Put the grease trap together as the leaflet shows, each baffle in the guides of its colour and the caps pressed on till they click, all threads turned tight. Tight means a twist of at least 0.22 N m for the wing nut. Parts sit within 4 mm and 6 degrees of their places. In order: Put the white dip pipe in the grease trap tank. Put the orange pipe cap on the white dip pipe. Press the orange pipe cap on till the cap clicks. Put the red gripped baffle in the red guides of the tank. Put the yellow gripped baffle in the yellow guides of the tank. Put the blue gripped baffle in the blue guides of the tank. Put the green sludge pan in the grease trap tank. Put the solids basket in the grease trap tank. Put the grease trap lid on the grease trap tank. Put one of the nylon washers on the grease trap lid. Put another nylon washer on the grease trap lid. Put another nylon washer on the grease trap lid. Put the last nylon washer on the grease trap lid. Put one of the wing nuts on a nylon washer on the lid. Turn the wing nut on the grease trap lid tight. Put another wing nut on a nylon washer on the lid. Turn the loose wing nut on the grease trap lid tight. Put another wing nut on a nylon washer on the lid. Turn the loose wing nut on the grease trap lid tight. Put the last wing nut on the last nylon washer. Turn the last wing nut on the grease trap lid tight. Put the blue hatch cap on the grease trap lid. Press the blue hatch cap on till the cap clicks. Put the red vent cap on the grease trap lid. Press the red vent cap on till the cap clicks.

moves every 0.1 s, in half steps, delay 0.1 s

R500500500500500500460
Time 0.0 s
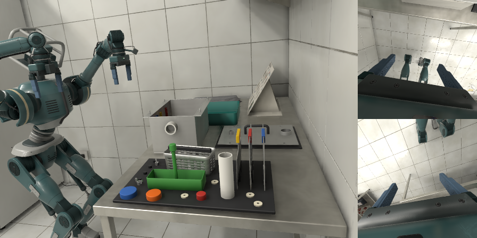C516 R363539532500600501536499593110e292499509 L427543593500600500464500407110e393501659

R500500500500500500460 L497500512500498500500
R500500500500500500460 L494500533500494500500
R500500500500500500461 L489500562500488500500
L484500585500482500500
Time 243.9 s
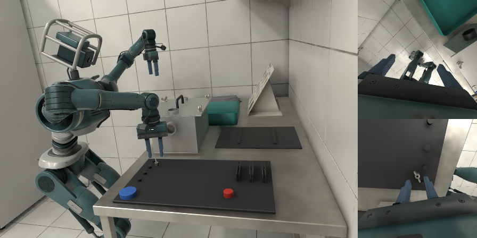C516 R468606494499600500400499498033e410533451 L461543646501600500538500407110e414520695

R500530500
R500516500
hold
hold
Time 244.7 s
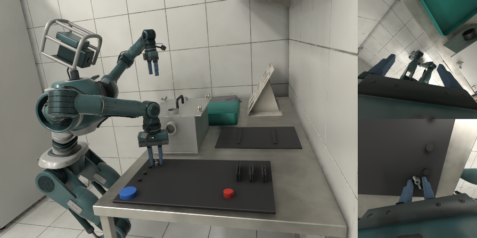C516 R468612494499600500400499498015e411535451 L461543646501600500538500407110e414520695

hold
hold
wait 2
R500474500
R500442502
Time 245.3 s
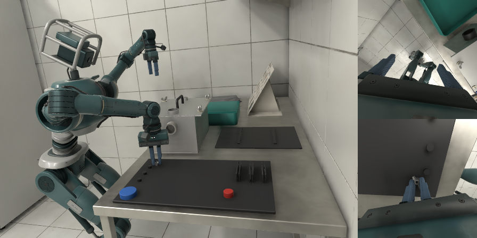C516 R468612494499600500400499498013e411535451 L461543646501600500538500407110e414520695

R498404504
R497382510
R493372529
R491382545500494500500
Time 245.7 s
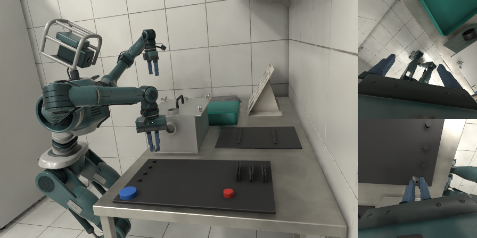C516 R468591496500600500400500498013e408527452 L461543646501600500538500407110e414520695

R490414548500464500500
R491448541500430502500
R492466537500410502500e514486516
R493472539500406500500e514488516
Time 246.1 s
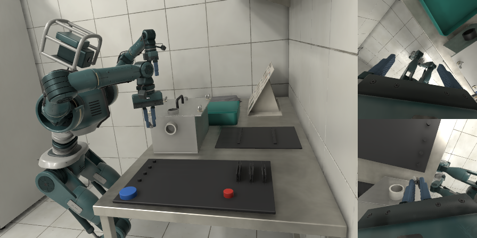C516 R466575505499600500406499465013e410522456 L461543646501600500538500407110e414520695

R491474541500404500500e516492514
R491480543500404500500e520496516
R491484543500404500500
R491484545500404500500
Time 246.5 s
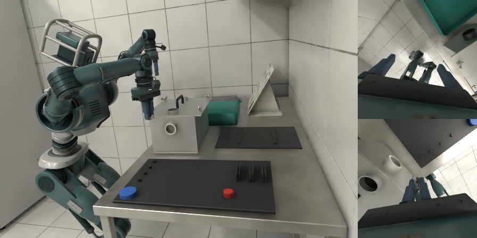C516 R465570513499600500442500418013e413521459 L461543646501600500538500407110e414520695

R489486546500402500500
R490490548502402500500
R490492548500404500500e525498521
R490492548500404500500e525496525
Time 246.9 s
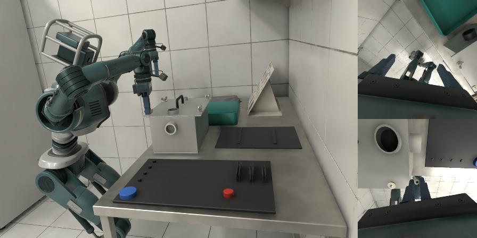C516 R463567522500600500509500400013e418522463 L461543646501600500538500407110e414521695

R490490548500404500500
R491492545500406502500
R494494537500422500500
R495496527500444500500
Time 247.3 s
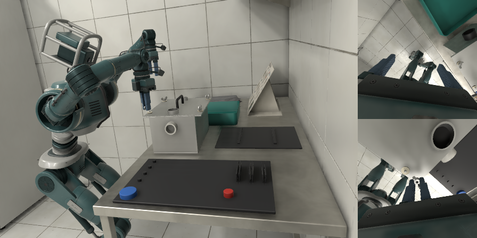C516 R461565533499600500575501434013e425522469 L461543646501600500538500407110e414520695

R496496517502466500500
R497498508502482500500
R498500502500492500500
R500500500
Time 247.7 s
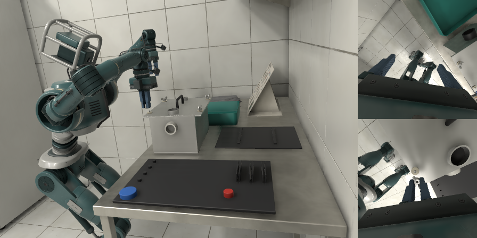C516 R460565537500600501588501452013e427523470 L461543646501600500538500407110e414520695

hold
hold
hold
R508504515
R513510529
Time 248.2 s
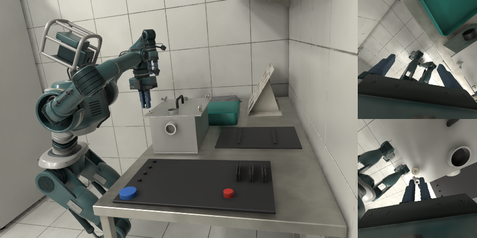C516 R460565537499600500588501452013e427523470 L461543646501600500538500407110e414520695

R511512523
R505510509
R500508500
R500508500
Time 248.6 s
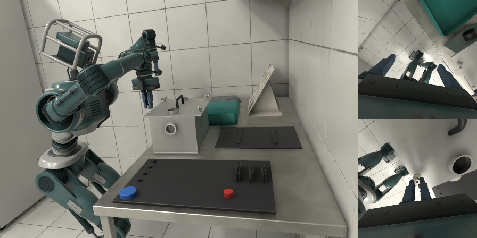C516 R462567540499600500588501452013e429523474 L461543646501600500538500407110e414520695

R500506500
R500506500
R500506500
R500508500
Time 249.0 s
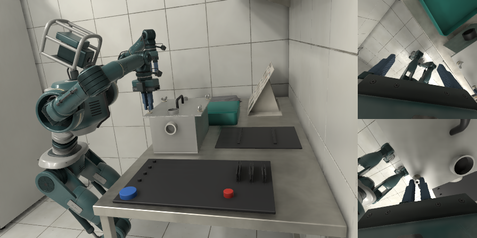C516 R462568541500600500588501452013e430523473 L461543646501600500538500407110e414520695

R500510500e498498498
R500512500
hold
R500512500500506502500
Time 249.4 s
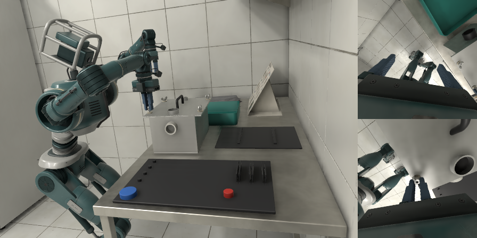C516 R462568541500600500588500452013e429523473 L461543646501600500538500407110e414520695

R500512500500548502500
R498512500500592502500
R498510502500616502500
R498510502500614502500e487472506
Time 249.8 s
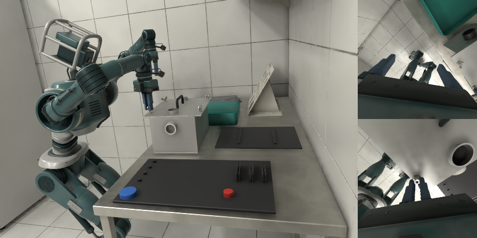C516 R462568540500600501568501427013e428521473 L461543646501600500538500407110e414521695

R498510502500576502500e491478505
Re496492502
hold
hold
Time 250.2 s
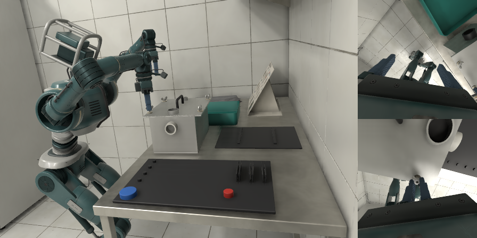C516 R462568541500600501521501402013e426517474 L461543646501600500538500407110e414521695

R498502500
R498496500
R498494500500502500500
R500494502
hold
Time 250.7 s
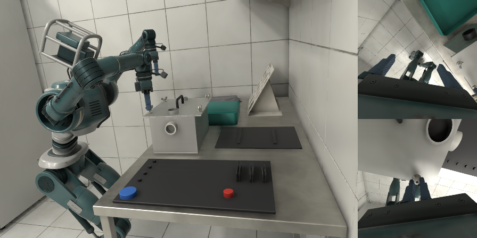C516 R462568541499600501520501402013e426517474 L461543646500600500538500407110e414521695

hold
hold
R500504498
R500508498
R502508500
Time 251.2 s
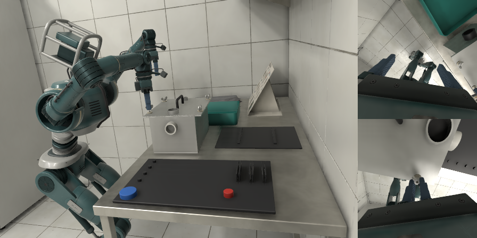C516 R462568541499600501520501402013e426517474 L461543646501600500538500407110e414520695

hold
R504502500
R502502498
hold
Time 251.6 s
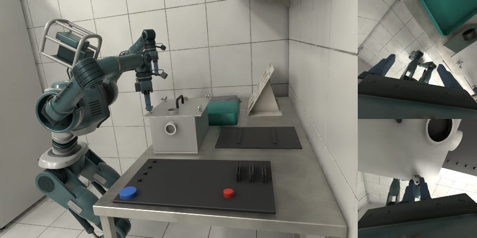C516 R462569541499600501520501402013e426517474 L461543646501600500538500407110e414520695

R500502498
R498502498
R498502500
R498500504
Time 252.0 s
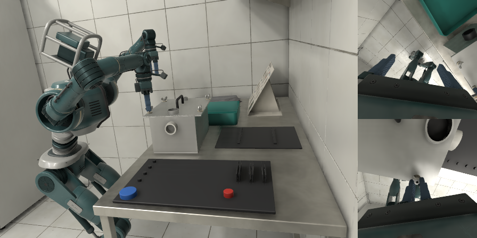C516 R461569541499600501520501402013e426517474 L461543646500600500538500407110e414521695

hold
R502500504
hold
R504500502
